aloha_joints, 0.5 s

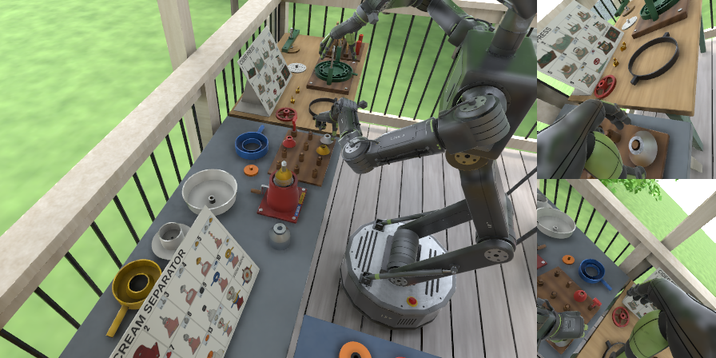R joints 105 55 -89 117 77 -73 50, 478 -178 391, -1 0 -100, 96 26 -1, 96, tips 15 -12 123, 21 106 124, 4 106 125, -13 107 122, -28 104 102. L joints 51 3 -80 76 29 -55 37, 469 -140 67, 0 -1 -100, -75 66 -1, 65, tips 15 -6 124, 24 -87 126, 6 -86 125, -9 -40 66, -21 -39 59. Torso joints 451. Base. Camera 248 1006 964, 28 -64 -72, -92 -39 -1
[0.886, 0.046, -1.401, 1.329, 0.499, -0.963, 0.654, 0.68, 0.015, -0.006, 0.124, 0.024, -0.087, 0.126, 0.006, -0.086, 0.125, -0.009, -0.040, 0.066, -0.021, -0.039, 0.059, 1.837, 0.960, -1.548, 2.039, 1.342, -1.282, 0.871, 1.00, 0.015, -0.012, 0.123, 0.021, 0.106, 0.124, 0.004, 0.106, 0.125, -0.013, 0.107, 0.122, -0.028, 0.104, 0.102, 0.451, 0.000, 0.000, 0.000]

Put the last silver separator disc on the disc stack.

[0.853, 0.022, -1.437, 1.229, 0.473, -0.869, 0.657, 0.68, 0.015, -0.006, 0.124, 0.024, -0.087, 0.126, 0.006, -0.087, 0.125, -0.010, -0.040, 0.065, -0.021, -0.039, 0.059, 1.837, 0.960, -1.548, 2.039, 1.342, -1.282, 0.871, 1.00, 0.015, -0.012, 0.123, 0.021, 0.106, 0.124, 0.004, 0.106, 0.125, -0.013, 0.107, 0.122, -0.028, 0.104, 0.102, 0.450, 0.000, 0.000, 0.000]
